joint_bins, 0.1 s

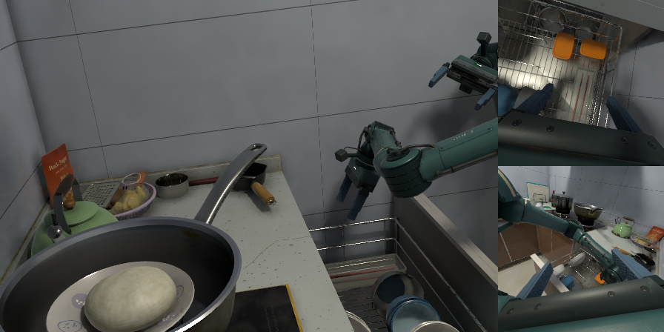R joints 27 0 -20 138 66 -89 144, 314 50 1020, 10 97 -24, 92 0 39, 110. L joints 64 32 -79 91 42 -92 103, 542 196 733, 33 31 -89, 70 -71 1, 100. Torso joints 284. Camera -112 1316 1385, 61 -70 -37, -78 -62 -11

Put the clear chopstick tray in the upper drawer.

128 128 128 128 128 128 128 255 128 128 128 128 128 128 128 231 128
